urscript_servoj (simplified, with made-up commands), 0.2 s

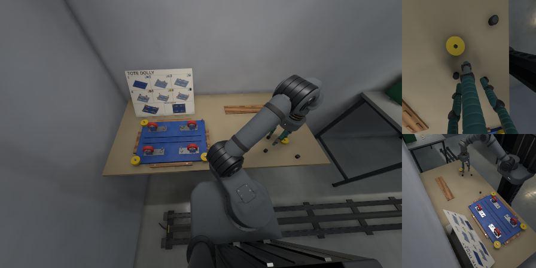R joints -25 86 44 84 -17 62 -15, 408 -306 60, -1 1 -100, -89 -46 1, 62. Torso joints 732. Base. Camera 11 165 734, 56 -4 -83, -6 -100 0
servoj([-0.4426, 1.5059, 0.7703, 1.4617, -0.2992, 1.0802, -0.2581])
rq_move(132)
set_torso([0.732])
set_base([0.000, 0.000, 0.0000])

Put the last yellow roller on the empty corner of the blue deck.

servoj([-0.2886, 1.3825, 0.8429, 1.3256, -0.3154, 1.1413, -0.3274])
set_base([0.000, 0.000, -0.0001])
